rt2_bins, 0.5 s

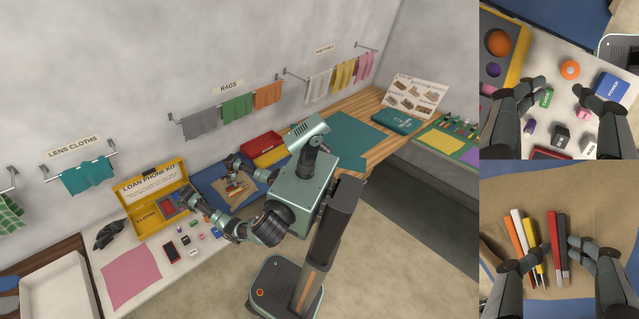R 561 -206 799, 0 0 -100, 89 -45 0, 27, tips 0 -23 146, 12 21 147, -12 22 147. L 571 112 866, -1 -22 -98, -100 2 0, 40, tips 0 29 146, 12 -28 147, -12 -28 147. Base. Camera -104 659 2072, 41 -60 -69, -84 -54 -3

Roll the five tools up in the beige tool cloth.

0 119 131 128 128 128 128 200 128 128 128 128 128 128 128 128 128 128 128 128 128 128 128 174 128 128 128 128 128 128 128 128 128 128 128 128
